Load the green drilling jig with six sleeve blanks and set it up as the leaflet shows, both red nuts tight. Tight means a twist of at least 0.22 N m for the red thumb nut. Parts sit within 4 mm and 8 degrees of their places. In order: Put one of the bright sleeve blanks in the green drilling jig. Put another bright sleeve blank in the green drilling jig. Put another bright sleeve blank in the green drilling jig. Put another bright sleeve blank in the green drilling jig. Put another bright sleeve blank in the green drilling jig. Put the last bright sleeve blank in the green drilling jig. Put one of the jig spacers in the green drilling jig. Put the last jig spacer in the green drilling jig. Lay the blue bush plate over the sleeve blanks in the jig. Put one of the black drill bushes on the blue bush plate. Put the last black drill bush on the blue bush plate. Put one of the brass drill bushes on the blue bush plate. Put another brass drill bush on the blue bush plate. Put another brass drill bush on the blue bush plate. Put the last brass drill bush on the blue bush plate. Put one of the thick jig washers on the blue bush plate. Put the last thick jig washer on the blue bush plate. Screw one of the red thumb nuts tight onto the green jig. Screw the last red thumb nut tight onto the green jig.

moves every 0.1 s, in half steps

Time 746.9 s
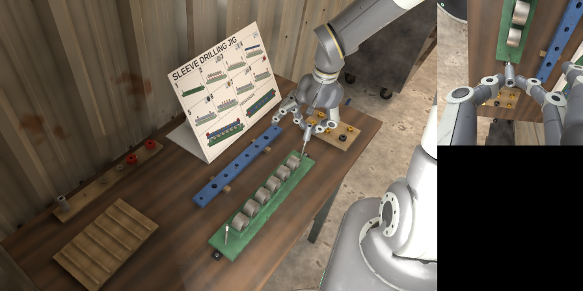C546 R569660428502600509413497550013t500481675i530594676m500517677r470595676e587520356

R500506500
R500512500501500502500
R500524500e510508520
R500534500
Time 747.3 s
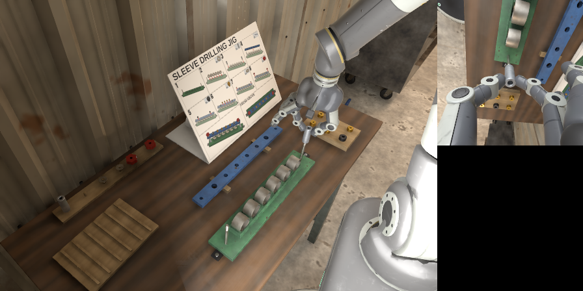C546 R569663428500600510413495550013t500481675i530594676m500517677r470595676e588521358

R500546500
R499552498
R499554498
R500552500
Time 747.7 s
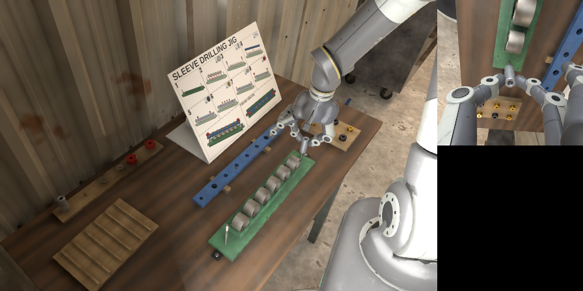C546 R569674428500600509414496550013t500481675i530594676m500517677r470595676e588525368

R500544500
R499534498
R499518498
hold
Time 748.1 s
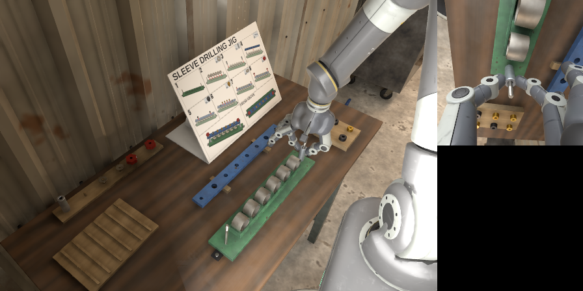C546 R569682428500600510413495550013t500481675i530594676m500517677r470595676e586529374

hold
Rt500509497m500486495
Rt500503499m500495498
R500498500t500499500m500501500
Rt500498500m500502500
Rt500497500m500503500
Rt500496500m500504500
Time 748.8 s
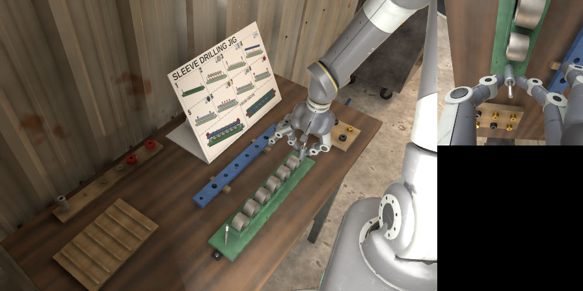C546 R569682428500600510413495550018t500478676i530594676m500519678r470595676e586529373

Rt500494500i500514493m500505500r500514492
Ri500517491m500505500r500520489
Ri500517491r500520488
Ri500516489r500517488
